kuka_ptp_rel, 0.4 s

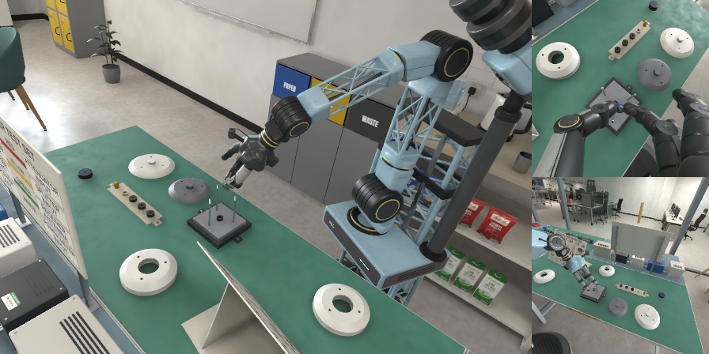R joints 5 -10 3 125 -26 39 130, 579 -96 190, 45 -30 -84, -46 -89 7, 9, tips 0 -18 175, 30 94 176, 0 14 178, -30 94 177. Torso joints 292. Base. Camera 904 725 826, -39 -72 -57, -91 40 12

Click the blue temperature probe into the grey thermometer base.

PTP_REL {A1 0.43, A2 0.44, A3 0.80, A4 1.21, A5 -1.39, A6 -1.83, A7 2.62}
GRIP(0.0)
